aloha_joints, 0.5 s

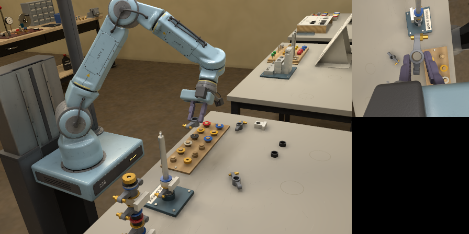R joints -52 31 -30 103 -46 80 103, 487 132 210, 2 -64 -77, -100 -2 0, 26. Torso joints 541. Base. Camera 911 -698 666, -47 77 -43, 87 49 -9
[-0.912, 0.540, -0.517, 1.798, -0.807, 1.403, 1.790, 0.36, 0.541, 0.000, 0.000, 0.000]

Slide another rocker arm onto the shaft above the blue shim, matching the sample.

[-0.861, 0.312, -0.598, 1.942, -0.948, 1.330, 1.644, 0.24, 0.541, 0.000, 0.000, 0.000]
